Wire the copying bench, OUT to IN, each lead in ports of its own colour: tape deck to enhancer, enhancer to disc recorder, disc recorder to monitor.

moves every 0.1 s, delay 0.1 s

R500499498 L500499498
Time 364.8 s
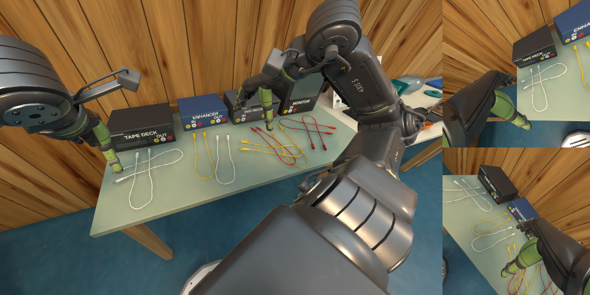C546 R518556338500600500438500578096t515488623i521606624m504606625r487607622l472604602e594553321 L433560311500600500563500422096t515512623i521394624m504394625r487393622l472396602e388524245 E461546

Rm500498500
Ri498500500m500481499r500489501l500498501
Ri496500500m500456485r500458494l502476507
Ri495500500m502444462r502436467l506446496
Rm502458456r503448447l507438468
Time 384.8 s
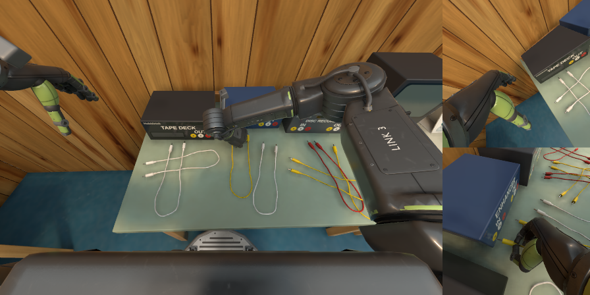C554 R508618355479584549597526497000t517536606i519553608m507544568r490541560l479540554e558541315 L411558324500600500499500400096t515512623i521394624m504394625r487393622l472396602e362542250 E500554

R502499504
R501499504
R501499504
hold
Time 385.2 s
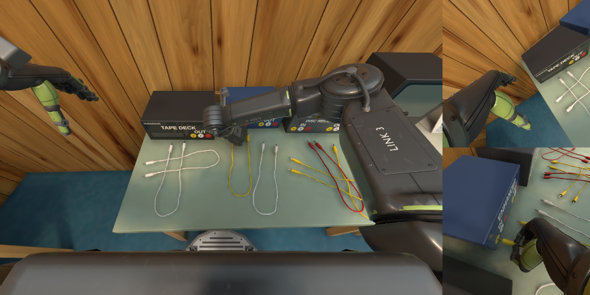C554 R508618357480584549597526496000t517536606i519553608m507544568r490541560l479540554e558542316 L411558324500600500499500400096t515512623i521394624m504394625r487393622l472396602e363542250 E500554

hold
hold
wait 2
R500498501502501500500t501504498i501496498
R500496502503501500500m500501498r500501499
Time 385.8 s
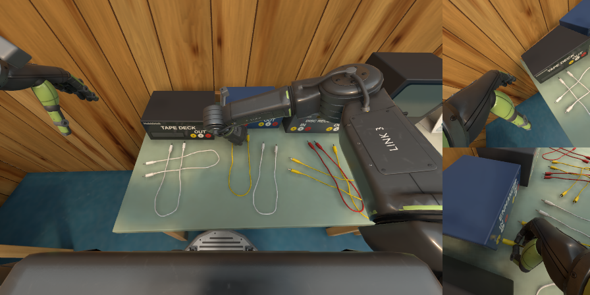C554 R508618357480584551596526496000t517536606i519553608m507544568r490541560l479540554e558542316 L411558324500600500499500400096t515512623i521394624m504394625r487393622l472396602e362542251 E500554

R500497504503501500500l500501499
R500498506t501505498i501495498m500500497r500501498
R500499506t501506497i501495497m500500497r499501498l500501498
R500498507t501507497i501494497r499501498
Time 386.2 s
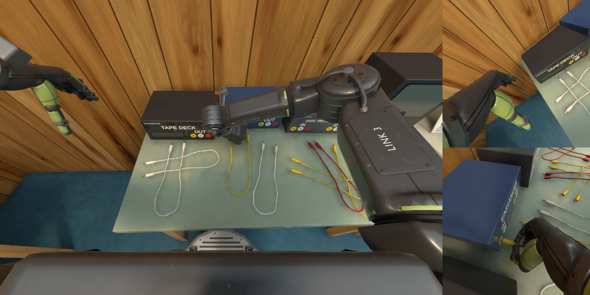C554 R508618359480583552597526495000t517537606i519553608m507544565r490542558l478541553e557542316 L411558324500600501499501400096t515512623i521394624m504394625r487393622l472396602e363542251 E500554

R500498508i501493496m500501498r500501498
R500498507t501508496i501492495l500501499
Rt501509496
R500498505i502491495
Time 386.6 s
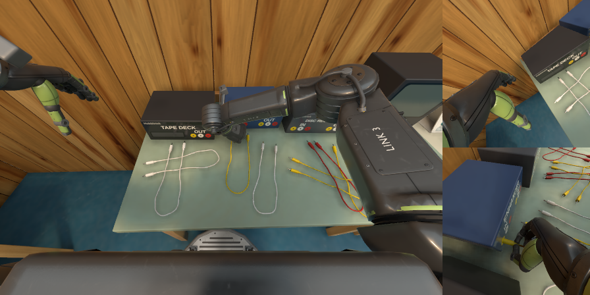C554 R508617360480583553597526495000t517537606i519554608m507545563r490543556l478542551e556542316 L411558324500600501499501400096t515512623i521394624m504394625r487393622l472396602e362542251 E500554

hold
hold
R501499502
R501499500
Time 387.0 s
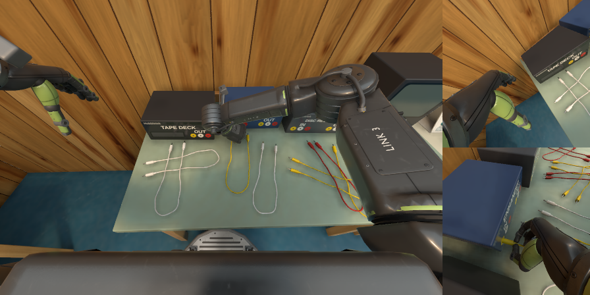C554 R508617360480583553596526495000t518537606i521554608m507545563r490543556l478542551e556542316 L411557324500600501499501400096t515512623i521394624m504394625r487393622l472396602e362542251 E500554

R500499498
R500499497
hold
hold
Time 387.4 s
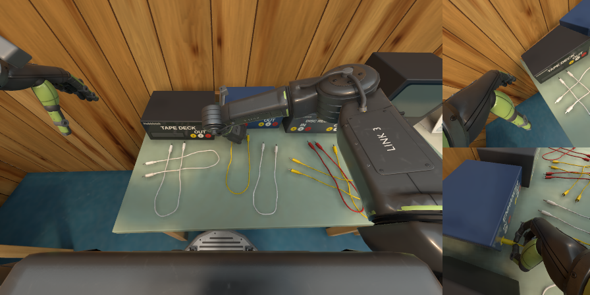C554 R508618359480583553596526495000t518537606i521554609m507545563r490543556l478542551e557542315 L411558324500600500499500400096t515512623i521394624m504394625r487393622l472396602e362542250 E500554

hold
hold
R500498497
Rt500505497i499493496m500499502r500499502l501499501
R500496496t500498500i498501498m500499506r500496504l501498505
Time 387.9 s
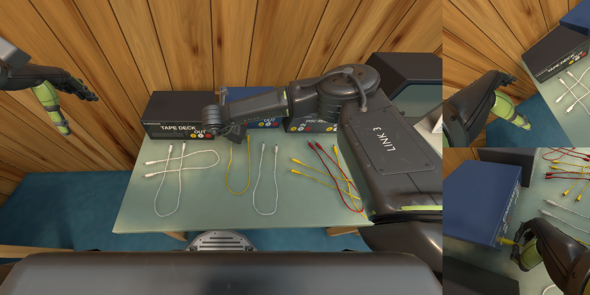C554 R508617359480583553596526495000t518538606i521554609m507545563r490543556l478542551e557542315 L411558324500600500499500400096t515512623i521394624m504394625r487393622l472396602e362542250 E500554

R500492494t499494500i498507499m499499510r500498508
R500486495t499493500i498509499m499499509r500499507
R502481496499500499500i499508500
R504478491498499497500t500498500i499503500m500500502l500500502
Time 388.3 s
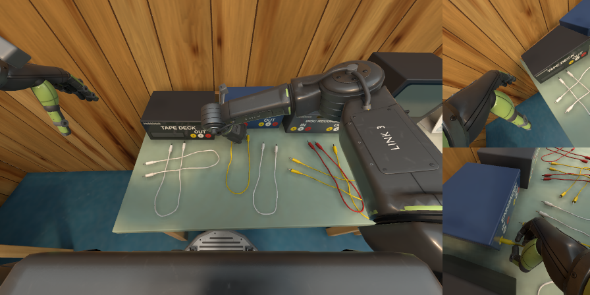C554 R508613358480583553597526496005t517532606i518561607m506543573r490540564l479540556e558538315 L411558324500600501499501400096t515512623i521394624m504394625r487393622l472396602e363542250 E500554

R506477486498498496500r500500502
R508483483498498495500
R507490484498499495500l500500501
R504496490498500497500
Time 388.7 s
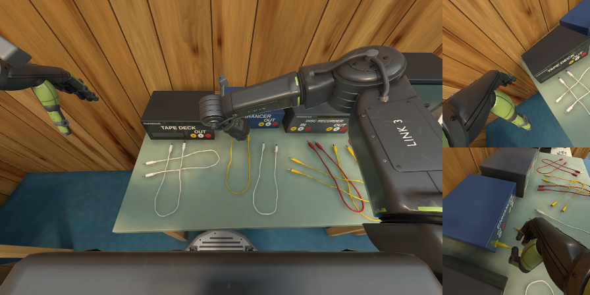C554 R510605352485585550598519497007t517531606i518563608m506543574r490540566l479540558e559533314 L411558324500600500499500400096t515512623i521394624m504394625r487393622l472396602e363542251 E500554

R502499496499500499500l500499501
hold
hold
Rl501500501
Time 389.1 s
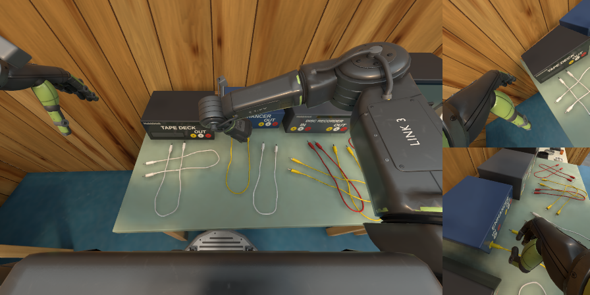C554 R511605350486586548598517497007t517531606i518563608m506543574r490540567l478539559e559533314 L411558324500600500499500400096t515512623i521394624m504394625r487393622l472396602e363542250 E500554

B497506500
B492515500
R498498498 B487526500
B482535500
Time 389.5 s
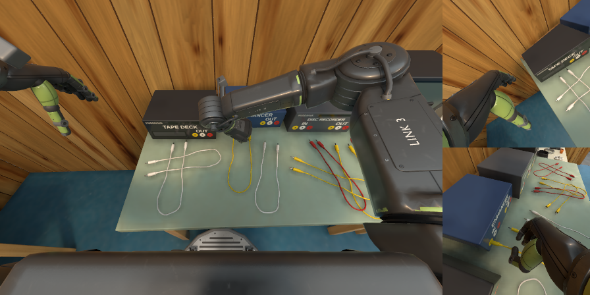C554 R510605350486586548598518497007t517531606i518563608m506543574r490540567l479539560e557533314 L411557324499600500499500400096t515512623i521394624m504394625r487393622l472396602e361542249 E500554

B478543500
B475549500
B473553500
B472555500
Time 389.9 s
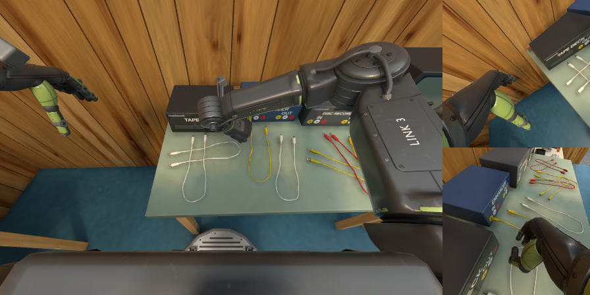C554 R510605350486586548598517497007t517531606i518563608m506543574r490540567l479539560e559533314 L411558324500600501499501400096t515512623i521394624m504394625r487393622l472396602e362542250 E500554

B473554501
B474551501
B476546500
B480540500
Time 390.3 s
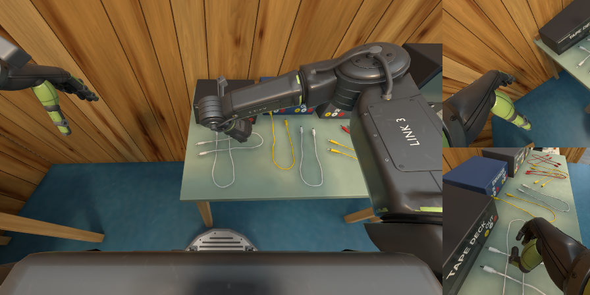C554 R511605350486586549598517497007t517531606i518563608m506543574r490540567l479539560e560533315 L412558324500600500499500400096t515512623i521394624m504394625r487393622l472396602e364542251 E500554

B484532500
B489522500
B494511500
hold
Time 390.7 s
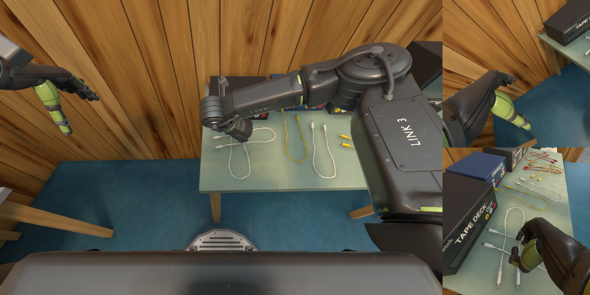C554 R512605351486586549598517497007t517531606i518563608m506543574r490540567l479539560e562533315 L412558324500600501499501400096t515512623i521394624m504394625r487393622l472396602e364542252 E500554

hold
hold
hold
hold
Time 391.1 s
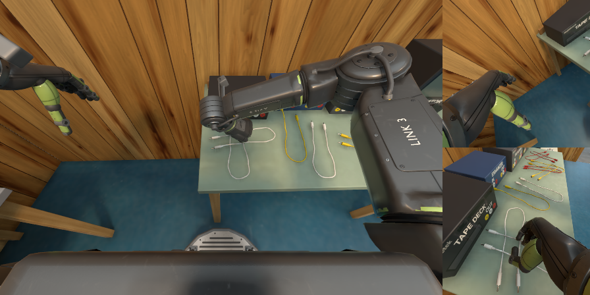C554 R511605350486586548598518497007t517531606i518563608m506543574r490540567l479539560e559533314 L411558324500600500499500400096t515512623i521394624m504394625r487393622l472396602e362542250 E500554

hold
hold
hold
R506501509498499497500
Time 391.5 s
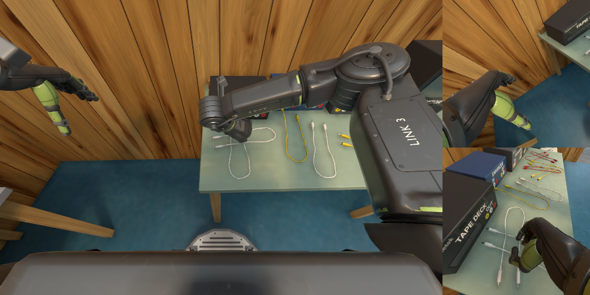C554 R511605350486586548598517497007t517531606i518563608m506543574r490540567l479539560e559533314 L411558324500600500499500400096t515512623i521394624m504394625r487393622l472396602e363542251 E500554

R509503520497498493500
R512505530496498490500 L500499499
R515508534495498489500
R511514524496499492500
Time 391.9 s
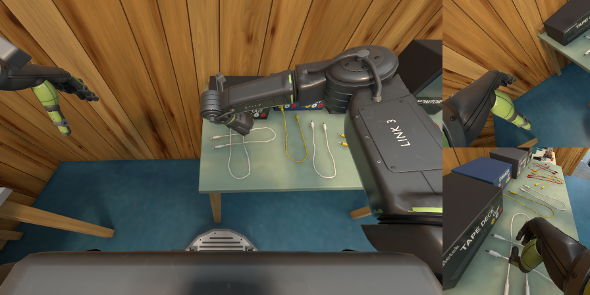C554 R516608362497591542600504499007t517531606i518563608m506543574r490540567l479539560e555535315 L411558324500600500499500400096t515512623i521394624m504394625r487393622l472396602e363542250 E500554

R506517511499499496500
R503511502
hold
hold
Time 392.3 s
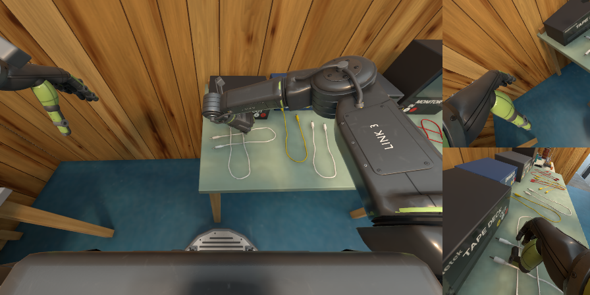C554 R518613365500591541600500500007t517531606i518563608m506543574r490540567l479539560e553538315 L411558324500600500499500400096t515512623i521394624m504394625r487393622l472396602e363542250 E500554

hold
hold
R504507504500501500500
R507515507
R508519508
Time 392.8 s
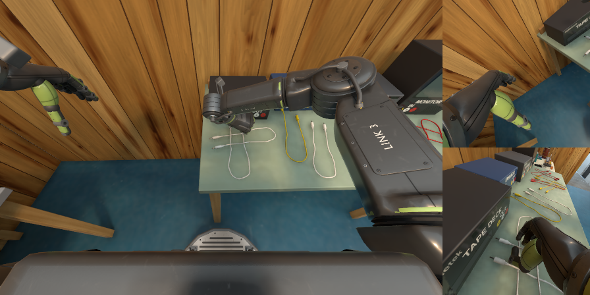C554 R519615366500591541600500499007t517531606i518563608m506543574r490540567l479539560e553541316 L411558324500600501499501400096t515512623i521394624m504394625r487393622l472396602e363542250 E500554

R507518507500501500500
R505515504
R502511500
R501505499
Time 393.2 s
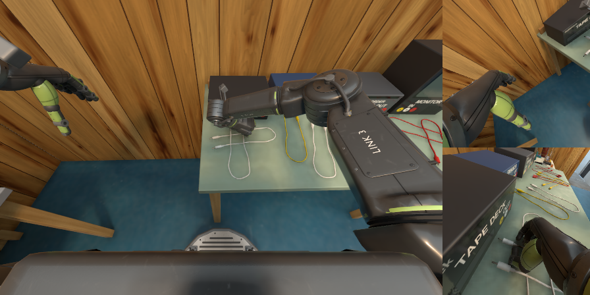C554 R521623369501591541600500498007t517531606i518563608m506543574r490540567l479539560e552546316 L411558324500600500499500400096t515512623i521394624m504394625r487393622l472396602e362542250 E500554

hold
hold
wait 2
Rt500505501i501496501
hold
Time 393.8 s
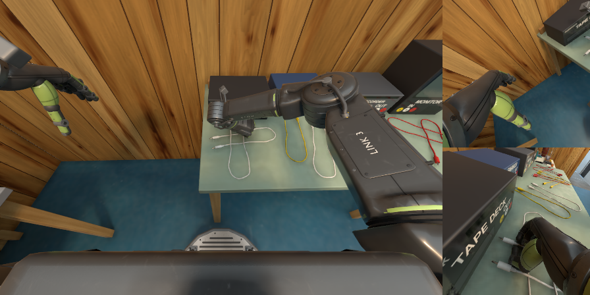C554 R521624369501591541600500498007t518531606i518563607m506543574r490540567l479539560e552546316 L411558324500600500499500400096t515512623i521394624m504394625r487393622l472396602e363542251 E500554

Rt500504500i501495500
Ri500495500
Rt499501500i500495500
Rt499496500i500495500
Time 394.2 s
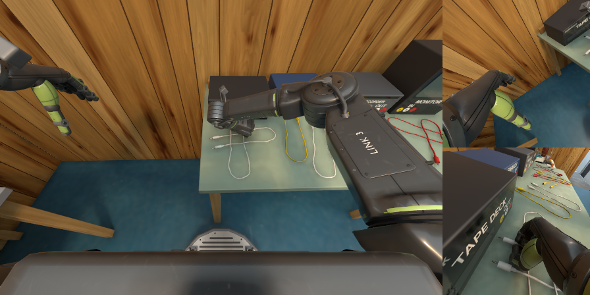C554 R521624369501591541600500498000t518536606i519557608m506543574r490540567l479539560e552546316 L411558324500600500499500400096t515512623i521394624m504394625r487393622l472396602e363542251 E500554

Ri500495500
Rt500499500i500499500
Rt500503499i500499499m500500499r500500498l500500499
Rt501506498i501497497m500500497r500500497l500500497
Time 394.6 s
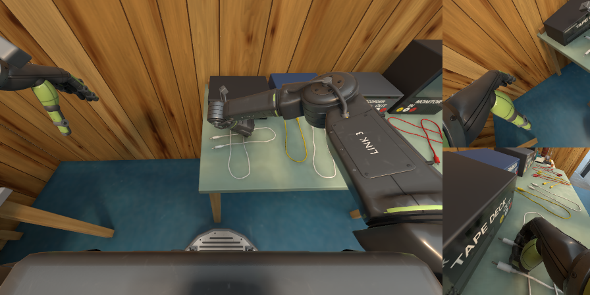C554 R521624369501591541600500498000t518534606i519553608m506543574r490540567l479539560e552546316 L411558324500600500499500400096t515512623i521394624m504394625r487393622l472396602e362542250 E500554

R501498498t500505498i501497498
R501494499t500505499i501496499m500500497r500500497l501500497
R501487496t500503500i500498500m500500497r500500497l501500498
R501480489t500502500i500499500m500500497l500500498
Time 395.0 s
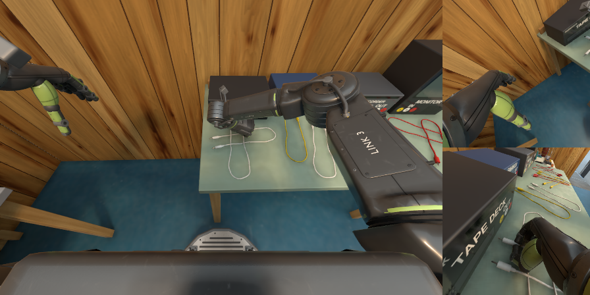C554 R521622369501591541600500498000t518536606i520553607m506543570r491540563l479539556e553544316 L411558324500600500499500400096t515512623i521394624m504394625r487393622l472396602e363542250 E500554

R506476483500500501500i500498499m500500497r500500497
R514475479500500502500r499501498l500501499
R528479481501500503500
R543489485502500505500
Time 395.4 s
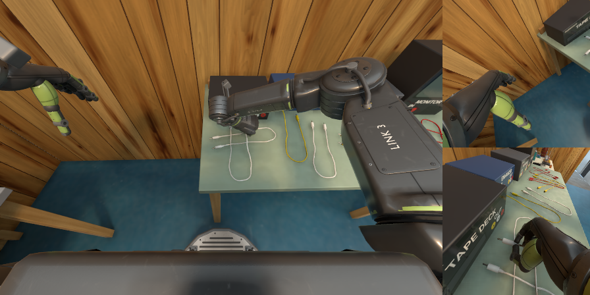C554 R525612361499591541600502499000t518536606i519553608m506543567r490541560l479540554e564536314 L411558324500600500499500400096t515512623i521394624m504394625r487393622l472396602e363542250 E500554

R552497491502500506500t500503499i500497499r500501500
R555499499502500507500i500496498m500501500r500501499l500500499
R554499508502500507500i500497499m500501499
R551499518502500506500m500501500
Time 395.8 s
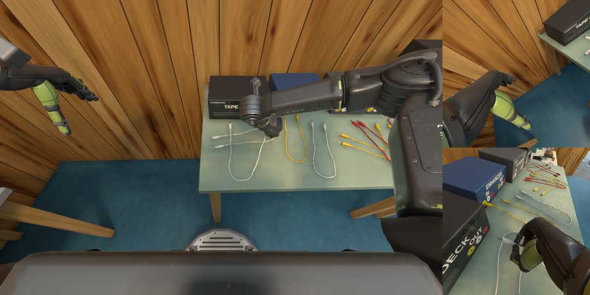C554 R547611359490589544599512499000t517536606i519553608m506544567r490541559l479541554e588533305 L411558324500600500499500400096t515512623i521394624m504394625r487393622l472396602e362542250 E500554

R548499525502500506500m500500501r500500501l500500501e532500481
R545499531502500506500
R541502533502500506500
R536506533502500505500t501504498i501496498l501500500
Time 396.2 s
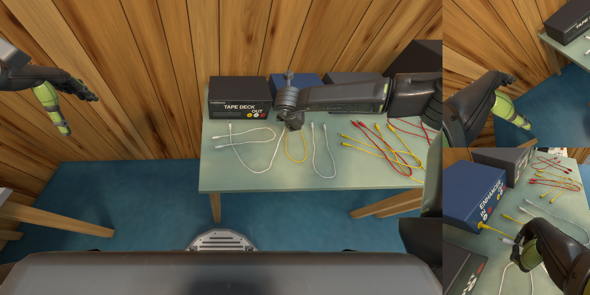C554 R567611371482587547598521499000t517536606i519553608m506544567r490542560l478541554e599535299 L411558324500600500499500400096t515512623i521394624m504394625r487393622l472396602e362542250 E500554

R527511529502500504500m500500499r500500499l501500499
R514516522t501505498m500500498r500501498l500500498
R504514513i501495497m500500497r500501497
R500507505t501506497l500501498
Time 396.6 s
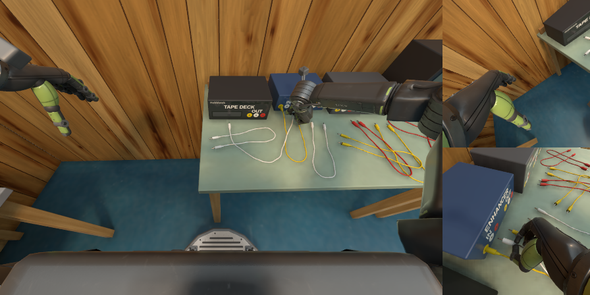C554 R576617383477585548597526500000t518536606i519553608m506544566r490542559l478541553e597540300 L411558324500600500499500400096t515512623i521394624m504394625r487393622l472396602e362542250 E500554

Rt500505498m500501498r500501498
Rt500503498i500497498r500500499
Rt500503499m500500501r500499501l501500501
R500499499m500499503r500499502l501499502
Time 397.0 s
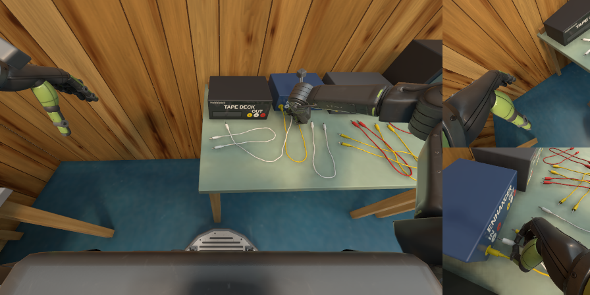C554 R576618383478585548597526500000t518536606i519553608m506545564r490543557l478542552e597541300 L411558324500600501499501400096t515512623i521394624m504394625r487393622l472396602e362542250 E500554

Rr500499503
Rm500500503l500499502
hold
hold
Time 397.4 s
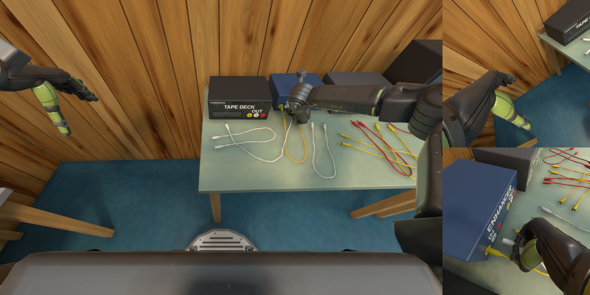C554 R576618383478585548597525500000t517536607i519553608m506544567r490541560l479540554e597541300 L411558324500600500499500400096t515512623i521394624m504394625r487393622l472396602e362542250 E500554

R500499502
R500499504500501500500
R500499504
R500499504
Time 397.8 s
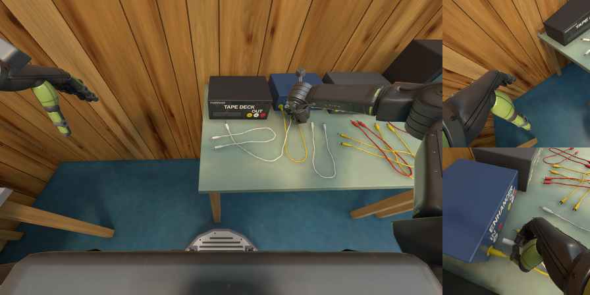C554 R576618385478585548597525499000t517536607i519553608m506544568r490541560l478540554e596541301 L411558324500600500499500400096t515512623i521394624m504394625r487393622l472396602e362542250 E500554

R500499504
R501499504
hold
hold
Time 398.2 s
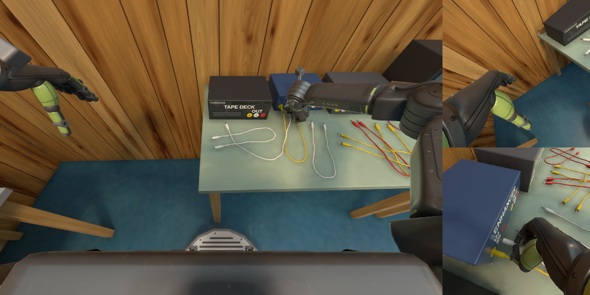C554 R576618387478585548597525499000t517536607i519553608m506544568r490541560l478540554e595542302 L411558324500600501499501400096t515512623i521394624m504394625r487393622l472396602e362542250 E500554

hold
Rt501504498i501496498m500500499
Rr500501499l500501499
Rt501505498i501495498m500500498r500501498l500501498
Rt501506497i501495497m500500497r500501497
Rl500501498
Rt501507496i501494496m500501498
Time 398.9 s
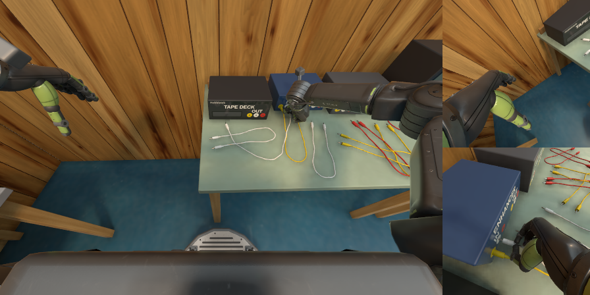C554 R576618387478585548597525499000t517537607i519553608m507544565r490542557l478541552e595542302 L411558324500600500499500400096t515512623i521394624m504394625r487393622l472396602e362542250 E500554

R500497501501501500500t501509495i501492495r499501499
R500496502502502500500m500501499
R500497504i502491495
R499498506m500500499r500500499
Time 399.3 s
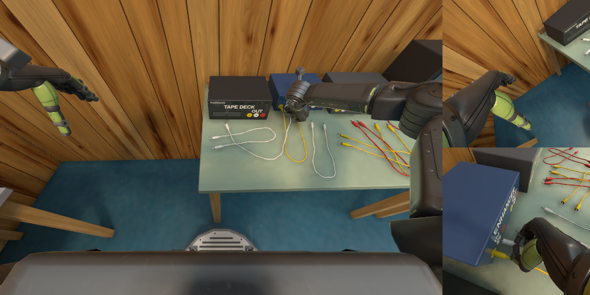C554 R576618387479584550597525497000t517537606i519553608m507545563r490543557l478542552e594542303 L411558324500600501499501400096t515512623i521394624m504394625r487393622l472396602e362542250 E500554

R499498508l501500499
R499498507
R498497508
R498497509
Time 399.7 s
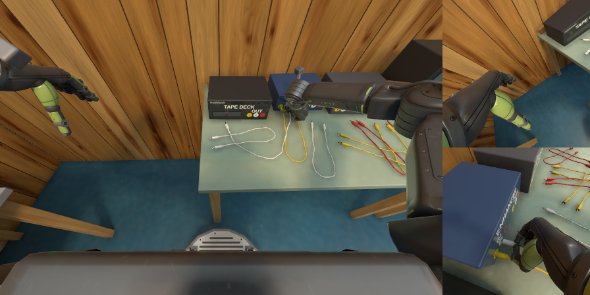C554 R576618389480584550597525497000t516537606i519553608m507545563r490543556l478542551e593542304 L411558324500600501499501400096t515512623i521394624m504394625r487393622l472396602e362542251 E500554

hold
hold
hold
hold
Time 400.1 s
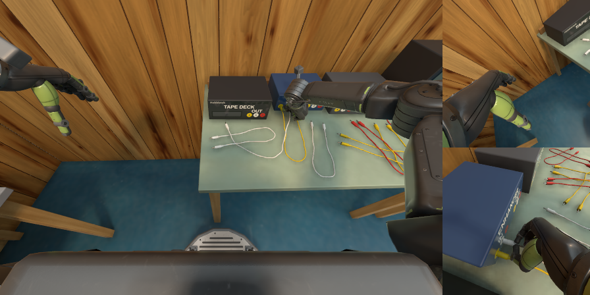C554 R576618390480584550597525497000t517537606i519553608m507545563r490543556l478542551e592542304 L411558324500600501499501400096t515512623i521394624m504394625r487393622l472396602e362542251 E500554

hold
hold
R499498501
R499498499
R500497500
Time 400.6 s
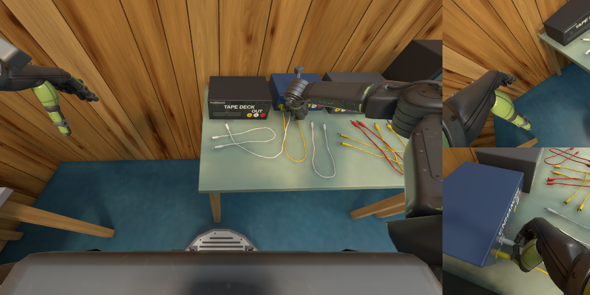C554 R576618390479584550597525497000t517537606i519553608m507545563r490543556l478542551e593542304 L411558324500600501499501400096t515512623i521394624m504394625r487393622l472396602e362542250 E500554

R500497501
R499498502
R498500503
R498500505
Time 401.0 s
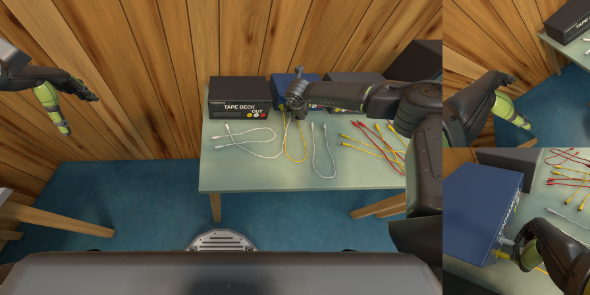C554 R576618390480584550597525497000t517537606i519553608m507545563r490543556l478542551e592542304 L411558324500600501499501400096t515512623i521394624m504394625r487393622l472396602e362542250 E500554

R498498506
hold
R499497506
hold
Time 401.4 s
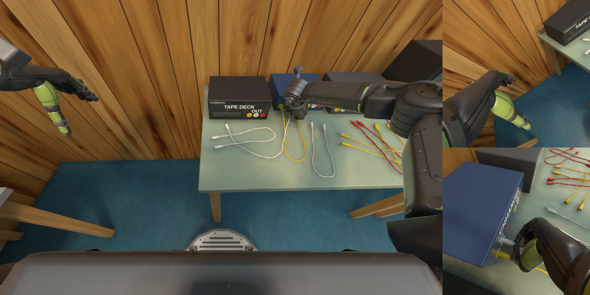C554 R576618390480584550597525497000t517537606i519553608m507545563r490543556l478542551e592543305 L411558324500600501499501400096t515512623i521394624m504394625r487393622l472396602e362542251 E500554

hold
hold
R500498502
R501499498500500500500
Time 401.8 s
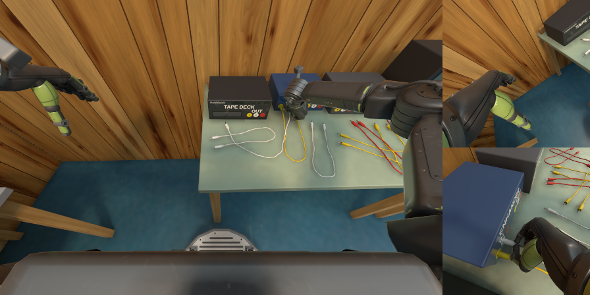C554 R576618390479584550597525497000t517537606i519553608m507545563r490543556l478542551e592543304 L411558324500600501499501400096t515512623i521394624m504394625r487393622l472396602e362542251 E500554

R501499497
R500499496
R500499496t501507497i501494497
Rt501506497
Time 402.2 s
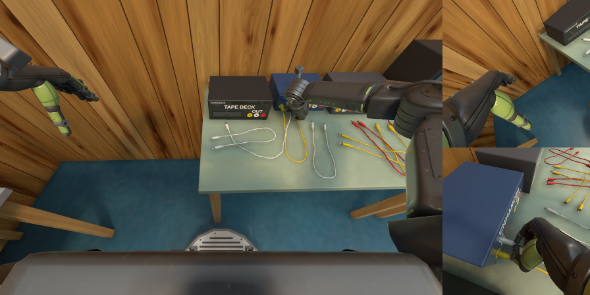C554 R576618389480584550597525497000t517537606i519553608m507545563r490543556l478542551e593542303 L411558324500600500499500400096t515512623i521394624m504394625r487393622l472396602e362542250 E500554

Rt501507497
Rt501508496i502492495
hold
Rt501510495i502491494
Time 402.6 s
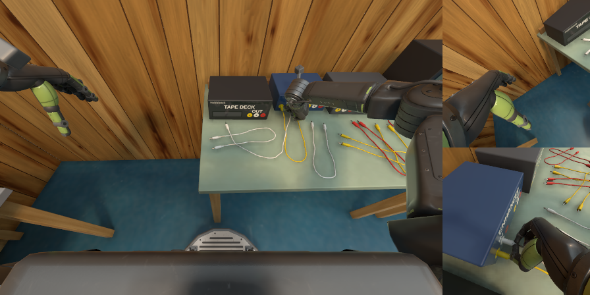C554 R576618389480584550597525497000t519537607i521553609m507545563r490543556l478542551e593542303 L411558324500600500499500400096t515512623i521394624m504394625r487393622l472396602e362542250 E500554

Rt500509495i500491494
Rt500510495i500490494
Rt500509495i501491494
R501499497t500504497i500497496m500499504r500498502l501499503
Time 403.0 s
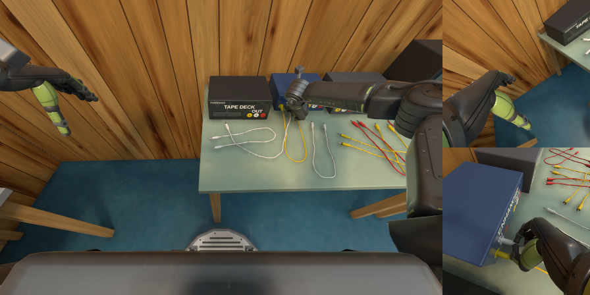C554 R576618389480584550597525497000t518537607i519553609m507545563r490543556l478542551e593542303 L411558324500600500499500400096t515512623i521394624m504394625r487393622l472396602e362542250 E500554

R501498496t500497499i500506498m500500506r500498506l501497505
R501495495t499494501i498509499m500499507l500499506
R502490495t499493501i498510500m500500506r500499504l500499504
R501482497t499496500i499506501m500500503r500500502
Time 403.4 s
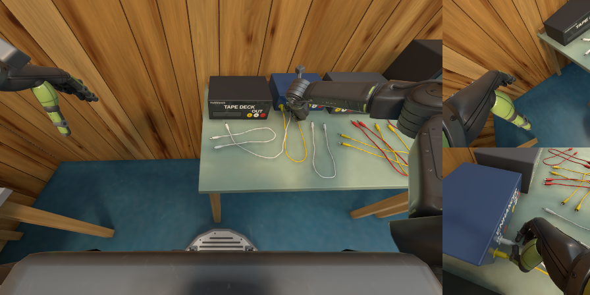C554 R577616388480584550597525497005t518533607i518561607m507544570r490541562l478540557e594541302 L411558324500600501499501400096t515512623i521394624m504394625r487393622l472396602e362542250 E500554

R503477494499500497500i500502500m500500502r500500502l500500502e502485497
R509480484497500492500m500500502r500500502l500500502e504483495
R514486475495500488500r500500502e506484493
R515494472494500486500m500500502r500500502e505491495
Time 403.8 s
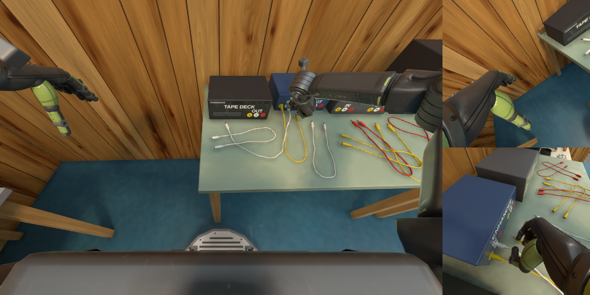C554 R580608381489588546599514496007t517531606i518563607m507544573r490541564l478540559e597534300 L411558324500600500499500400096t515512623i521394624m504394625r487393622l472396602e362542250 E500554

R513503475495500487500l501500501e505503497
R509513484496500491500e503513500
R505516492498500496500
R502509497
